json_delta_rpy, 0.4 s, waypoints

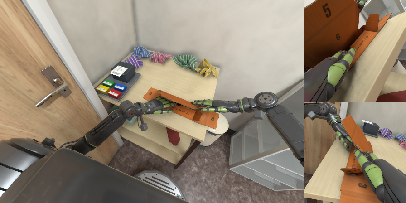R 465 -133 829, -31 28 -91, 32 93 18, 31, tips 57 103 75, 26 146 93, 3 153 103, -18 145 97, -40 123 85. L 447 105 771, 28 -23 -93, -69 62 -36, 28, tips 56 -104 74, 27 -142 98, 4 -152 103, -18 -146 97, -40 -124 85. Base. Camera 91 24 1335, 59 22 -78, 35 -94 0

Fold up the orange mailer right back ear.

{"right": {"position": {"x": -0.9, "y": 1.5, "z": -1.8}, "rotation": {"roll": -0.7, "pitch": 0.3, "yaw": 0.9}, "grip": 0.17, "thumb": {"thumb_x": -3.3, "thumb_y": 2.2, "thumb_z": -1.1}, "index": {"index_x": 4.0, "index_y": -5.7, "index_z": 6.8}, "middle": {"middle_x": 3.0, "middle_y": 1.0, "middle_z": -4.0}, "ring": {"ring_x": -0.1, "ring_y": 0.0, "ring_z": 0.0}}, "left": {"position": {"x": -6.1, "y": 2.2, "z": -17.9}, "rotation": {"roll": 2.4, "pitch": 3.8, "yaw": -0.5}, "grip": 0.15, "thumb": {"thumb_x": -0.4, "thumb_y": -0.4, "thumb_z": -0.7}, "index": {"index_x": -3.0, "index_y": 6.7, "index_z": 7.7}, "middle": {"middle_x": 6.0, "middle_y": 13.3, "middle_z": 12.2}, "ring": {"ring_x": 0.6, "ring_y": 1.0, "ring_z": 0.4}, "little": {"little_x": 0.0, "little_y": 0.0, "little_z": -1.0}}, "base": {"forward": 0.1, "left": 0.1, "turn_left": 0.0}}
